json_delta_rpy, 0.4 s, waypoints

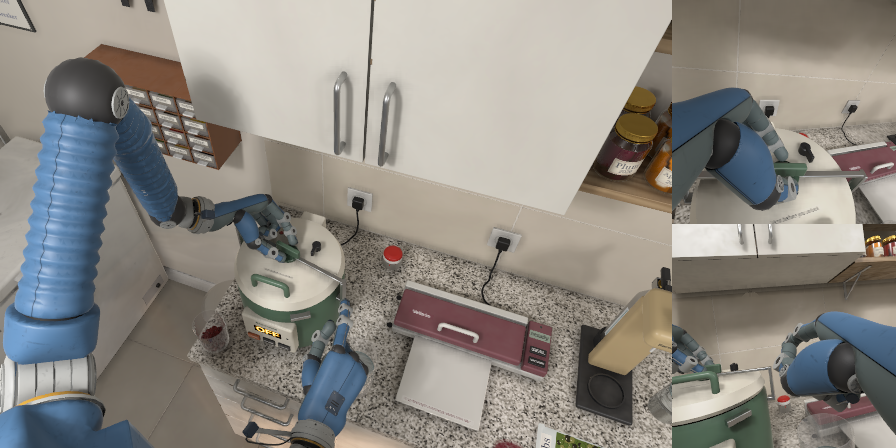R 504 323 263, 21 82 -53, 82 15 56, 0, tips 56 124 152, 50 176 193, 9 65 103, -18 60 95. L 510 595 298, 44 -52 -73, -75 -66 2, 17, tips 26 -45 198, 28 -105 200, 11 -70 120, -19 -65 107. Camera 322 -164 1317, 26 58 -77, 91 -41 0

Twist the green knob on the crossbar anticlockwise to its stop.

{"right": {"thumb": {"thumb_x": -0.1, "thumb_y": -0.4, "thumb_z": 0.5}, "index": {"index_x": -0.1, "index_y": 0.2, "index_z": 0.2}, "middle": {"middle_x": 0.0, "middle_y": -0.6, "middle_z": 0.2}, "ring": {"ring_x": 0.0, "ring_y": 0.0, "ring_z": -0.1}}, "left": {"position": {"x": 1.0, "y": 0.3, "z": 0.0}, "rotation": {"roll": 0.0, "pitch": 0.0, "yaw": 1.0}, "grip": 0.06, "thumb": {"thumb_x": 0.0, "thumb_y": -6.0, "thumb_z": 0.0}, "index": {"index_x": 0.0, "index_y": 4.0, "index_z": 0.0}, "middle": {"middle_x": -0.1, "middle_y": -0.5, "middle_z": -0.2}, "ring": {"ring_x": 0.0, "ring_y": 0.0, "ring_z": 0.1}}}
